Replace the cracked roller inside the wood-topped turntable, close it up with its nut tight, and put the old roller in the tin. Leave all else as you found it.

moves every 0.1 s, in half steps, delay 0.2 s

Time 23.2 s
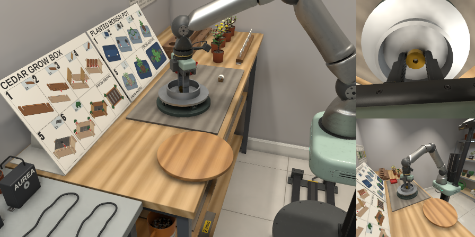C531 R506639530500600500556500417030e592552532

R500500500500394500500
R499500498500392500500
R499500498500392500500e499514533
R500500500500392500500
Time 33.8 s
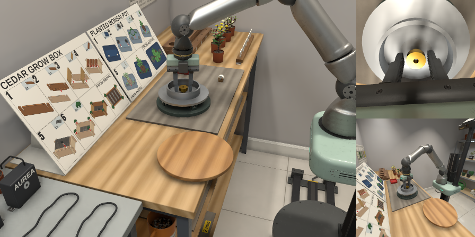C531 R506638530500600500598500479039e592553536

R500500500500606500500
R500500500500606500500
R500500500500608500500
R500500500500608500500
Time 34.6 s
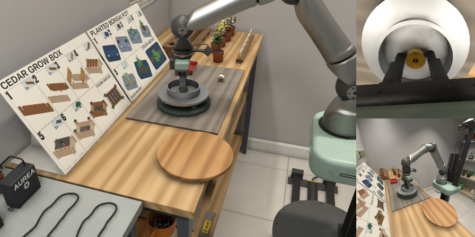C531 R506638530500600500471500404039e591550524

R500500500500606500500
R500500500500606500500
R500500500500608500500
R502500499502608499500
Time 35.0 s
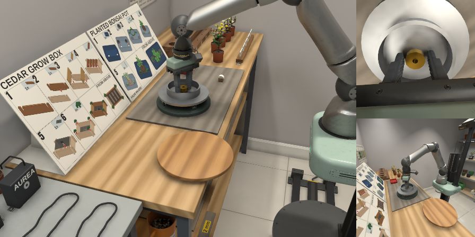C531 R506639530500600500410500456039e590549519

R500500500502608499500
R500500500500608500500e499500483
R500500500501608502500
R501500502501608502500
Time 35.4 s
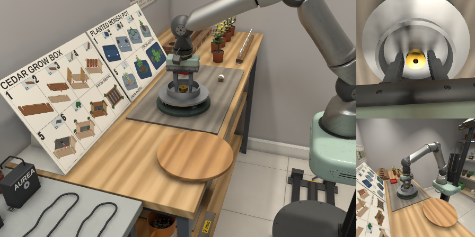C531 R506638530500600500407500536039e590550514

R499500498500604500500
R500500500500584500500
R500500500500560500500
R501500502500532500500
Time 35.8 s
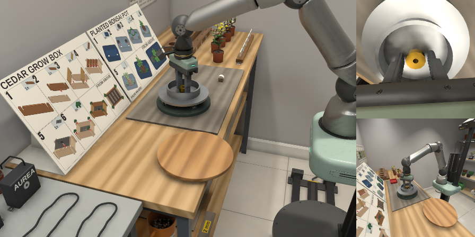C531 R506639530500600500460500591039e589550509

R500500500500510500500
hold
hold
R500500500500500500461
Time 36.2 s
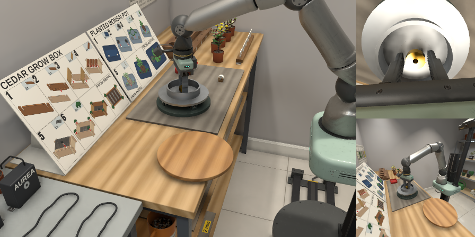C531 R506638530500600500479500598039e589550508

hold
hold
hold
R500500500500496500500
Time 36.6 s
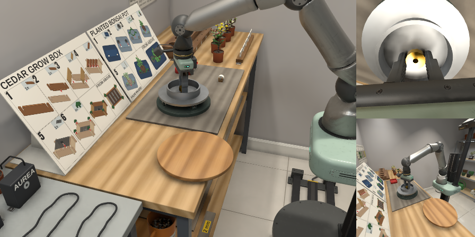C531 R506638530500600500480500598030e589550508

R500500500500476500500
R500500500500452500500
R500500500500424500500
R500500500500404500500
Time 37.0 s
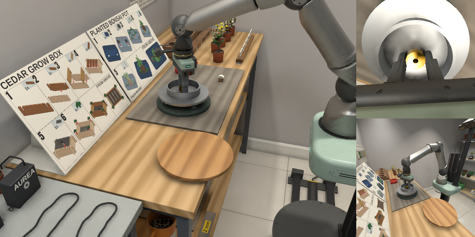C531 R506638530500600500462500592030e589550509

R500500500500394500500
R500500500500392500500
R500500500500392500500
R500500500500392500500
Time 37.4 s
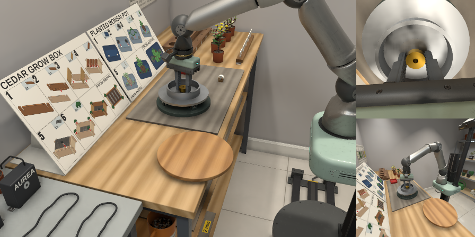C531 R506638530500600500408500539030e590549514

R500500500500392500500
R500500500500392500500e504502531
R500500500500392500500
R500500500500392500500
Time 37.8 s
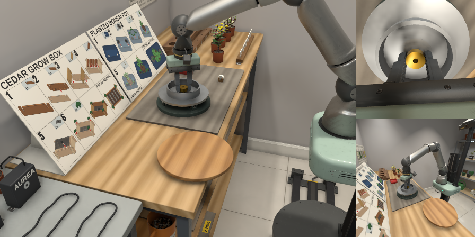C531 R506638530500600500409500459030e591549520

R500500500500392500500
R500500500500392500500
R500500500500394500500
R500500500500392500500
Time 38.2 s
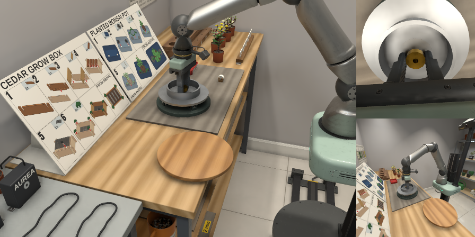C531 R506638530500600500468500405030e592550525

R500500500500392500500
R500500500500392500500
R500500500500392500500
R500500500500392500500
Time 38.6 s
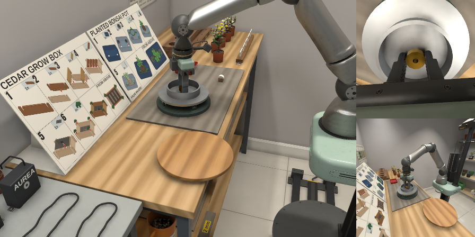C531 R506638530500600500547500412030e592551530

R500500500500392500500e501510532
R500500500500392500500
R500500500500394500500
R500500500500392500500
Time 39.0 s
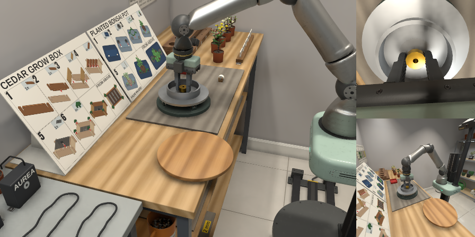C531 R506638530500600500597500475030e593553537

R500500500500392500500
R500500500500392500500
R500500500500392500500
R500500500500396500500e497520534
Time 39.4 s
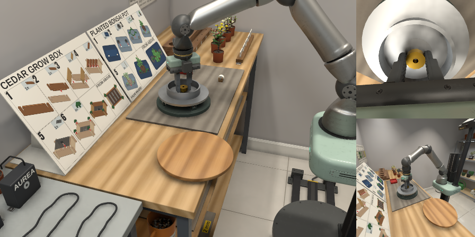C531 R506638530500600500584500554030e593556543

R500500500500416500500
R500500500500440500500
R500500500500466500500
hold
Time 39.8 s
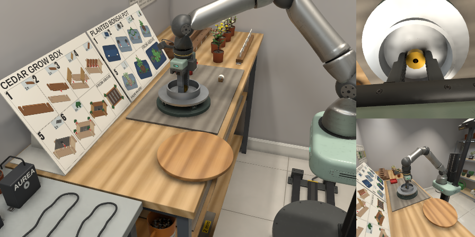C531 R506638530500600500536500593030e593559549

hold
R500500500500500500510
R500500500500500500509
hold
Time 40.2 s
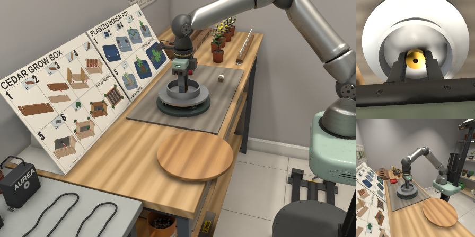C531 R506638530500600500531500595041e593559549

hold
R500500500500504500500
R500500500500524500500
R500500500500548500500
R500500500500574500500
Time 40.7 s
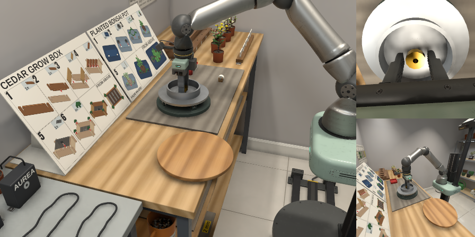C531 R506638530500600500534500594039e593559548

R499500498500596500500
R499500498500606500500
R500500500500608500500
R501500502500608500500
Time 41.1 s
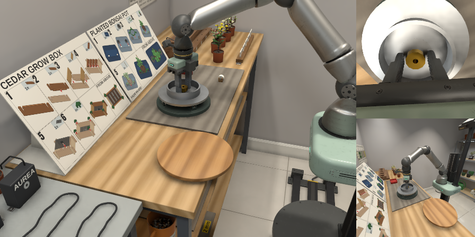C531 R506638530500600500582500557039e593556542

R500500500500608500500
R500498500502608499500e499492477
R500500500500608500500
R500500500500608500500
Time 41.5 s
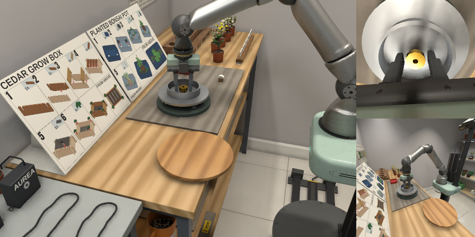C531 R506638530500600500598500478039e593553536

R500500500500606500500
R500500500500606500500
R500500500500608500500
R499500498500608500500
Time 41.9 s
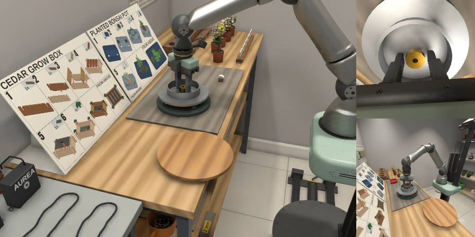C531 R506638530500600500551500414039e592551530

R500500500500608500500
R501500502500608500500
R500500500500608500500
R500500500500608500500
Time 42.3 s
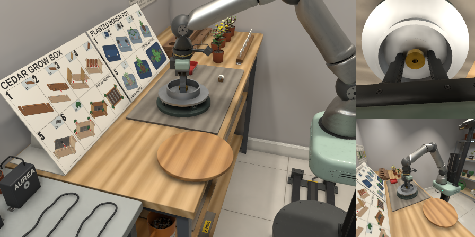C531 R506638530500600500471500404039e591550524

R500500500500608500500
R500500500500608500500
R500500500500608500500
R500500500500606500500
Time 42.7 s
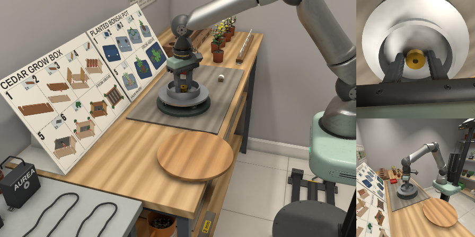C531 R506638530500600500410500456039e591549519

R500500500500606500500
R500500500500608500500e497500484
R500500500500608500500
R501500502502608499500
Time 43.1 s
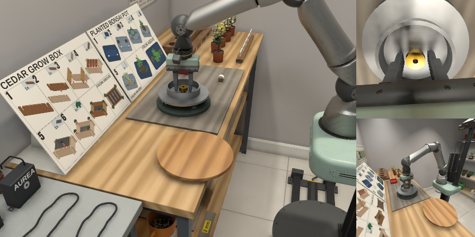C531 R506638530500600500406500535039e590549514

R500500500502604499500
R500500500500586500500
R500500500501560502500
R500500500501532502500
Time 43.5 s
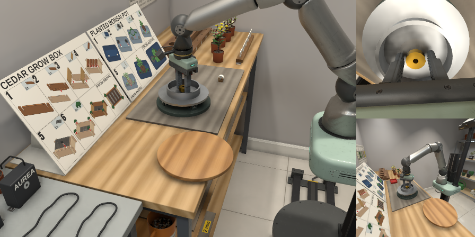C531 R506638530500600500459500591039e589550509

R500500500500510500500
hold
R500500500
R500500500500500500461
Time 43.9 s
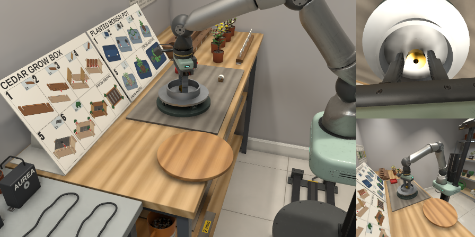C531 R506638530500600500479500598039e589550508

R500500500
hold
hold
R500500500500496500500
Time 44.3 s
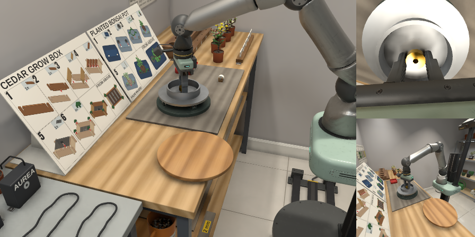C531 R506638530500600500479500598030e589550508

R500500500500478500500
R500500500500454500500
R500500500500426500500
R500500500500404500500
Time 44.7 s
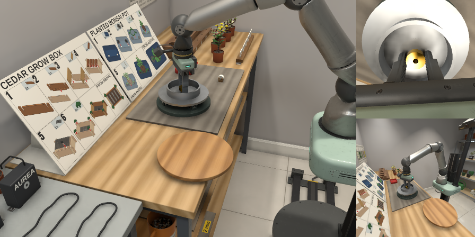C531 R506638530500600500463500593030e589550509

R500500500500396500500
R500500500500394500500
R500500500500394500500
R500500500500394500500
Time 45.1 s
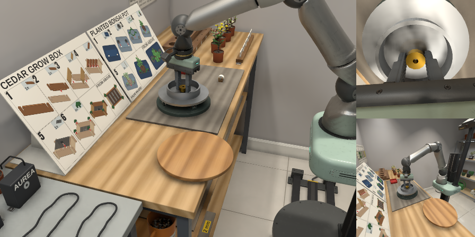C531 R506638530500600500409500541030e590549514

R500500500500394500500
R500500500500394500500
R500500500500396500500e502502530
R500500500500396500500
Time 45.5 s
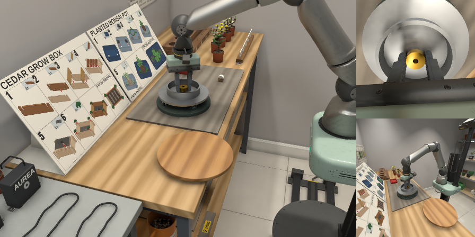C531 R506638530500600500407500463030e591549519

R500500500500394500500
R500500500500394500500
R500500500500394500500
R500500500500394500500
